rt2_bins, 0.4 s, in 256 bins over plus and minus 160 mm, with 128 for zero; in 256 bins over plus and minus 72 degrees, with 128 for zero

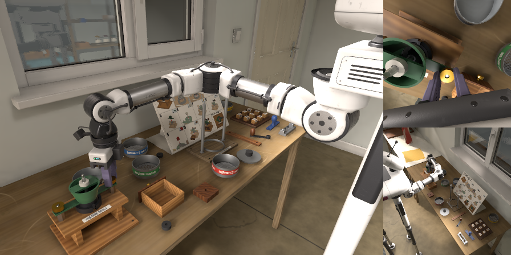R 676 379 124, 0 0 -100, 61 -79 0, 26. Base. Camera 108 648 590, 61 -66 -45, -73 -69 2

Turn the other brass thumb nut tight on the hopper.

0 128 129 128 128 128 48 255 128 128 128
